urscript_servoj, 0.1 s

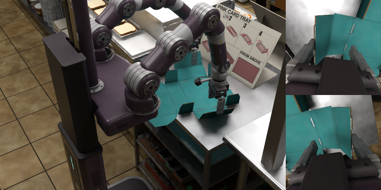R joints -5 57 -4 112 8 14 15, 450 -148 92, 1 4 -100, -31 -95 -4, 94. L joints 3 56 26 54 4 44 -23, 566 207 93, 0 -4 -100, -29 -95 4, 94. Torso joints 811. Base. Camera -469 -1185 1287, 36 68 -64, 86 -50 -4
servoj([-0.0836, 1.0016, -0.0760, 1.9491, 0.1455, 0.2516, 0.2545]) # right
rq_move(0) # right
servoj([0.0547, 0.9822, 0.4505, 0.9509, 0.0611, 0.7631, -0.3984]) # left
rq_move(0) # left
set_torso([0.811])
set_base([0.000, 0.000, 0.0000])

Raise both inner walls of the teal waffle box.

servoj([-0.0824, 1.0019, -0.0754, 1.9476, 0.1654, 0.2512, 0.2338]) # right
servoj([0.0562, 0.9870, 0.4481, 0.9476, 0.0679, 0.7701, -0.4055]) # left
set_base([0.000, 0.000, 0.0003])
